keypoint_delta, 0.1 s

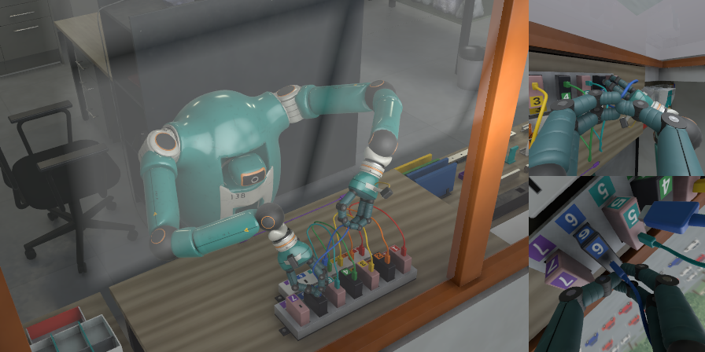R 92 1124 1145, 48 83 -28, 87 -49 5, 0, tips 0 -2 140, 12 13 145, -12 0 141. L 171 975 1215, -43 71 -56, -66 -67 -35, 0, tips 0 7 129, 12 -3 130, -12 -2 130. Base. Camera 1233, -2 55 83, 100 4 0

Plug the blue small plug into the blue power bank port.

R500504500500501500500501500t500524482i500471485m500484490 L500500500t500488492i500510494m500509494 B500500500
